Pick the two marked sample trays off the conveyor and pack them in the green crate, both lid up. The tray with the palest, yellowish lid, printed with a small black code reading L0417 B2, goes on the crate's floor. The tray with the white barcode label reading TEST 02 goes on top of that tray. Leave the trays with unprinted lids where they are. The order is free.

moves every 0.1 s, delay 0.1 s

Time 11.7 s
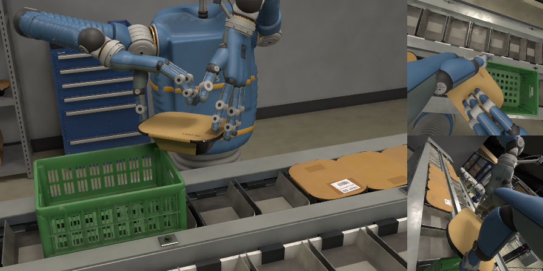C523 R465637612535590472590460484154t526483695i537662700m507663700r478664694e338586710 L487621601420559512457430558061t613361638i556286670m510260669r462275662e555552722

R454497466499495500500t497514503e508506485 L458492504500483518500e500496503
R456497465499496500500t498514503 L457492505499483518500m501515514r500504504
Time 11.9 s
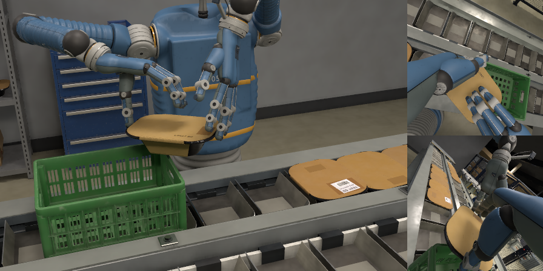C523 R456637606535589473591460488154t524481695i537662700m507663700r478664694e338589709 L481619599415553502456428553061t613361638i556286670m510260669r463276662e556548725

R457497465499496500500t498514503 L455492505498483518500
R457497465499496501500t499514503 L453493505497484518500
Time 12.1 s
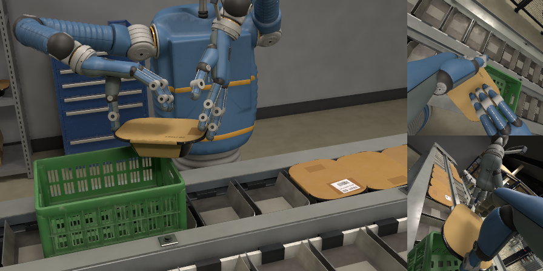C523 R449637601536590474591461490154t524480695i537662700m507663700r478664694e339590708 L476618598413548494456426551061t613361638i556286670m510260669r463276662e554545728

R455497465499496501500 L449494505497485517500r500504504e484503500
R453496466499497501500t501513503 L444494503496488516500m500516514e480511494
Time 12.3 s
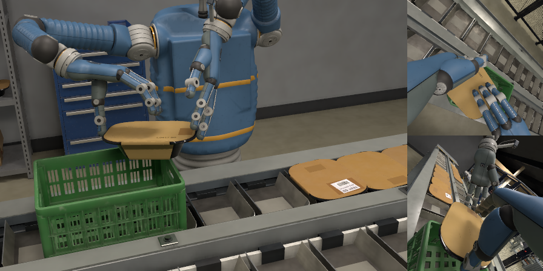C523 R438637592536590475592461493154t522480695i537662700m507663700r478664694e341590705 L468617597410539479456424547062t613361638i556286670m510260669r463276662e551541732

R451497468500498501500 L439495499496491514500r499503504e476520488
R455499474t502513503 L440498496496495512500e481530478
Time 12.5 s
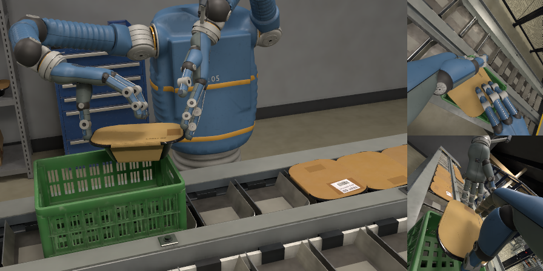C523 R429637585537590475592461496154t522481695i537662700m507663700r478664694e344589701 L460616597411533469456422545061t613361638i556286670m510261669r463276663e546540734

R464501482 L447501494r500501502e495537468
R474503488t503513503 L457504494r500501501e509542460
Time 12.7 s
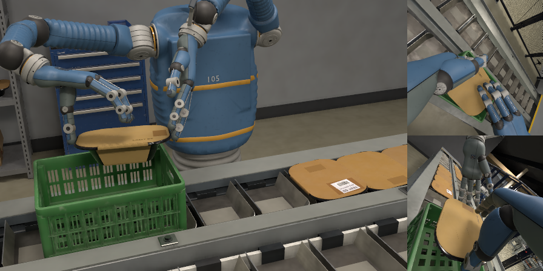C523 R419638580537590476592462497154t522481695i537662700m507663700r478664694e347589696 L450616595412529463456422545061t613361638i556286670m510262670r462277664e540542734

R479504491 L462505494r500501501e517548455
R481513493 L466513494498503508500e518554453
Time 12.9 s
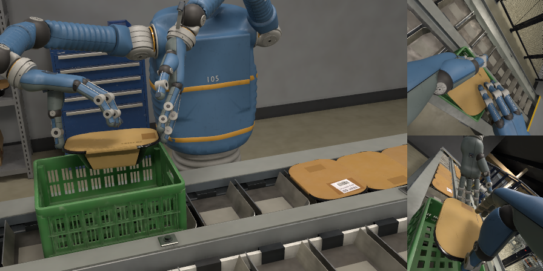C523 R412639576537590476592462497154t522481695i537662700m507663700r478664694e349590694 L443617593412529462455422544061t613361638i556286670m510261669r462277664e538546731

R482526494499500500500t504513503 L467526494r501500500e518562451
R485541496 L470540495499503507500e517569451
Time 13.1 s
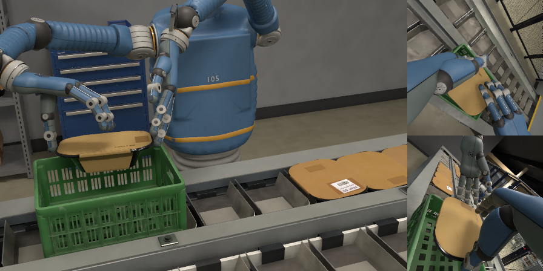C523 R407641574536590476593462497154t522482695i537662700m507663700r478664694e350591693 L438619591413529462455423544061t613361638i556286670m510261669r462277664e540551726

R492550498t504513503 L476551497500503506500m499514513r500500499e516570454
R500554502500500500500 L484555499501502504500e514570460
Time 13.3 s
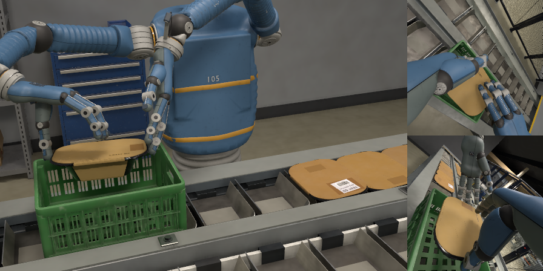C523 R403648573536590475593462497154t523483695i537662700m507663700r478664694e351594691 L434627590413530461454423544061t613361638i556286670m511261669r462276664e542559720

R505552505 L489554502501502503500r500499499e512570464
R506546505t503513503 L491548504501501503500e510569469
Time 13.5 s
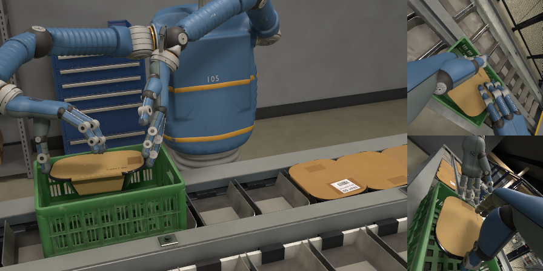C523 R401659572536590476593462497154t524483696i537662700m507663700r478664694e351598690 L432637588413532462452423543061t613361638i556286670m510261669r462276663e544567714

R506537505 L492540504501501504500e506562475
R505530504 L492533504e503553481
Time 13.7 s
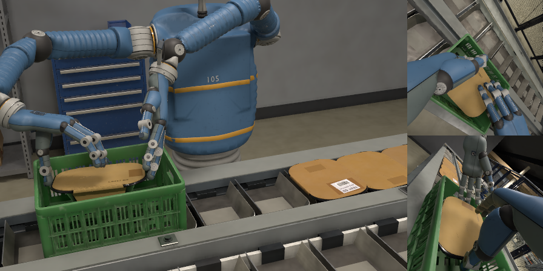C523 R401669572535590476593463497153t525484696i537662700m507663700r478664694e350601690 L432647588415534461450424542061t613361638i556286670m510262670r462275662e546576710

R505524504 L493526504e501544485
R505518503 L493520505e500538488
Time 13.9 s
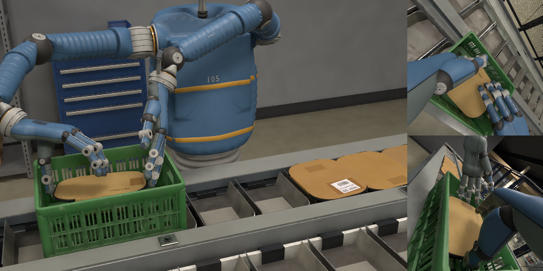C523 R401676573535590476593463497153t525484696i537662700m507663700r478664694e350604689 L431654588415535461449424541061t613361638i556286670m509262670r462275662e547582708

R506512503 L493514505m500513512
R507506503 L494509505
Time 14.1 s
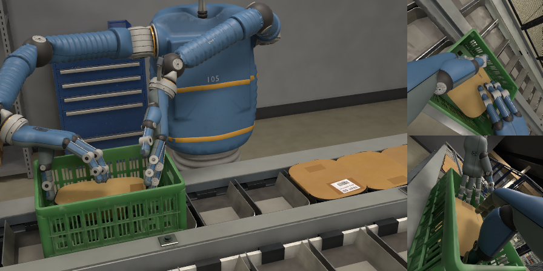C523 R401680573535590475593463497153t525484696i537662700m507663700r478664694e350605689 L431659588415535461450424541061t613361638i556286670m510262670r462275662e547585706

R507504504t503512503 L494505505r500499499
R507501504 L495503505
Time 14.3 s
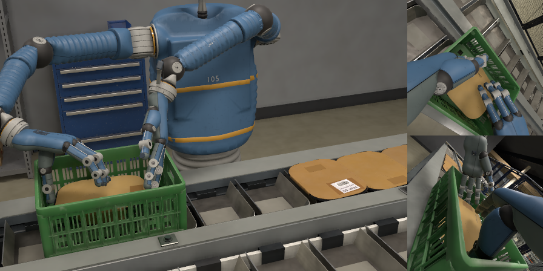C523 R401682573535590475593463497153t525484696i537662700m507663700r478664694e350606688 L431660588415535461450424541061t613361638i556286670m510261670r463276663e547587706

L495503505500503506500
R506500503
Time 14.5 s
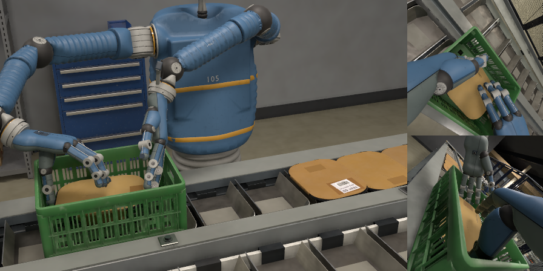C523 R401683573534591475593464497153t524484696i537662700m507663700r478664694e351606688 L430661588415536461449424541061t613361638i556286670m511261670r463275662e546587706

Rt505512503 Lm498513512r499500499
hold
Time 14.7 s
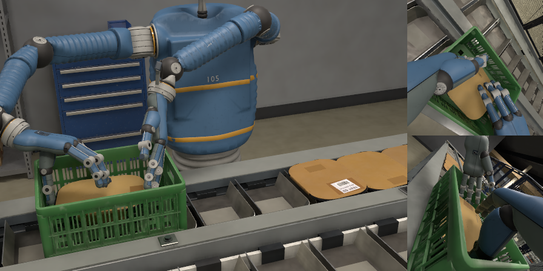C523 R401683573534591475593464498153t524484696i537662700m507663700r478664694e351606688 L430661588415536461449424540061t613361638i556286670m511261670r463275662e546588706

Rt505511503 L496500505r499499499
Rt506511503 L497500505m498513512
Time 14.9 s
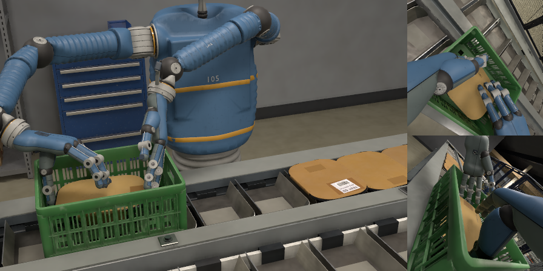C523 R401683573534591475593464498153t524484696i537662700m507663700r478664694e351606688 L430662588416537461449424540061t613361638i556286670m511261670r463276662e546588706

R504498504 L499499506500502505500e505521494
R503498503500500498500 L501499506500502503500m497513511e504522493
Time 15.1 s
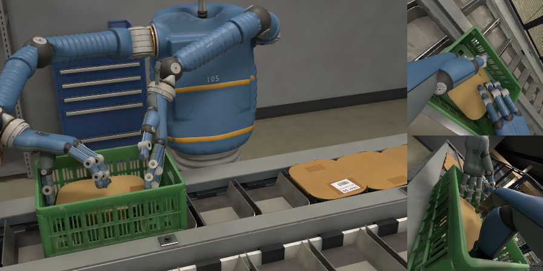C523 R401683573534591475593464498153t525484696i537662700m507663700r478664694e351606688 L430662588416537461449424540061t613361638i556286670m511262670r462275662e546588706

R500498503500499499500 L502498506500501502500e503520494
R498497502 L504497506500501502500m498510509e503518494
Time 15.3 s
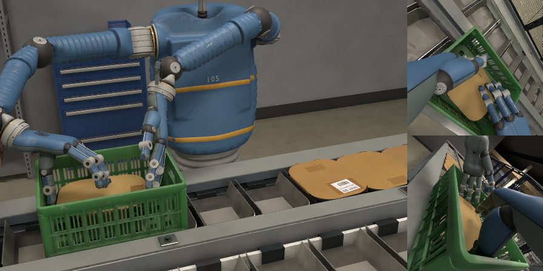C523 R401683573534591475593464498151t527486696i537662700m507663700r478664694e351606688 L431662588416538461447425540060t613361638i556286670m509264672r462275662e546588706

R495496502 L507496506
R494495502 L509496506m500508507
